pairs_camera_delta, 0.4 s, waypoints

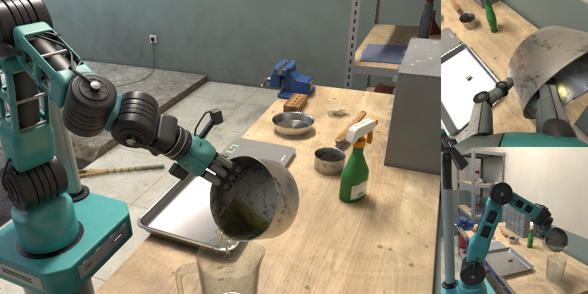R 20 54 859, 72 44 54, 41 36 -84, 0, tips 0 -8 120, 19 10 123, 0 5 121, -19 7 121. Camera 704, -4 -88 -47

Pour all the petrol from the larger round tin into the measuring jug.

position x=+0 y=+1 z=-7 rotation rx=+6.3 ry=+4.6 rz=-1.3 thumb thumb_x=+0 thumb_y=+17 thumb_z=-10 index index_x=+0 index_y=-10 index_z=-5 middle middle_x=+0 middle_y=-12 middle_z=-7 ring ring_x=+0 ring_y=-10 ring_z=-4
